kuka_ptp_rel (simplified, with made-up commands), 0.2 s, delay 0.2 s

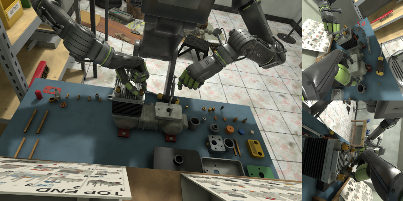R joints 56 53 -61 100 122 -61 -126, 462 -114 221, 49 57 -66, -74 67 3, 4, tips 15 34 124, 15 63 125, 6 43 73, -9 40 65, -21 39 58. L joints 40 40 -46 124 67 -77 -8, 370 72 182, 0 0 -100, -31 95 0, 39, tips 15 -10 124, 15 -84 125, 7 -43 74, -10 -40 66, -21 -39 60. Torso joints 455. Base. Camera 892 -154 662, -66 13 -74, -1 98 18

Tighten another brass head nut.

R: PTP_REL {A1 0.27, A2 -0.24, A3 -0.09, A4 -0.27, A5 -0.08, A6 -0.67, A7 0.14}
R: GRIP(6.7)
L: PTP_REL {A1 0.00, A2 0.00, A3 -0.01, A4 0.07, A5 -0.03, A6 -0.02, A7 0.06}
